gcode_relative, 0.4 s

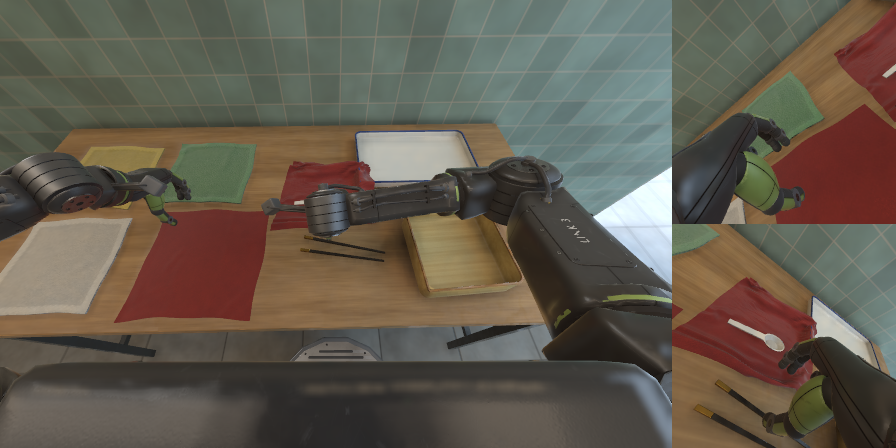R 423 15 79, 2 -1 -100, 99 -13 2, 60, tips 15 10 124, 24 84 125, 6 85 125, -10 40 66, -21 39 60. L 421 356 140, 0 0 -100, -100 0 0, 55, tips 15 -12 124, 24 -82 125, 7 -82 125, -10 -40 66, -21 -39 60. Base. Head 0 57. Camera 92 2 584, 54 0 -84, 0 -100 0

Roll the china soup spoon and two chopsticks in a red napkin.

T1 G91 G1 X-29.0 Y-6.4 Z-5.6 A0.1 B-0.1 C-1.8 S52.1
T1 M100 (thumb) -0.1 3.7 0.3
T1 M100 (index) -0.1 -2.6 0.0
T1 M100 (middle) 0.0 -4.2 -0.5
T2 G91 G1 X0.0 Y0.0 Z0.0 A0.0 B0.0 C0.0 S54.5
